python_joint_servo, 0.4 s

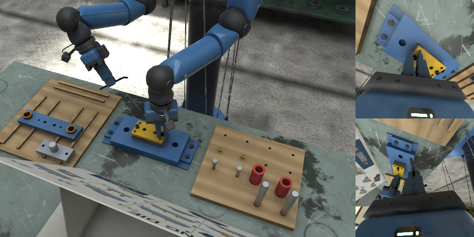R joints 26 -5 114 34 -111 -123, 402 -244 135, 15 50 -85, -92 -24 -31, 5. L joints -31 24 69 0 -92 -129, 510 -42 56, 1 0 -100, 34 -94 0, 12. Torso joints 825. Base. Camera 1111 138 842, -64 -14 -75, -22 98 1
right.servo_j([0.452, -0.081, 1.993, 0.585, -1.938, -2.142])
right.gripper.move(0.005)
left.servo_j([-0.542, 0.415, 1.203, -0.005, -1.609, -2.258])
left.gripper.move(0.012)
torso.move(0.825)
base.move(0.000, 0.000, 0.000)

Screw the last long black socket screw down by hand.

right.servo_j([0.452, -0.080, 1.991, 0.585, -1.938, -2.142])
right.gripper.move(0.000)
left.servo_j([-0.543, 0.416, 1.199, -0.002, -1.614, -2.885])
left.gripper.move(0.000)
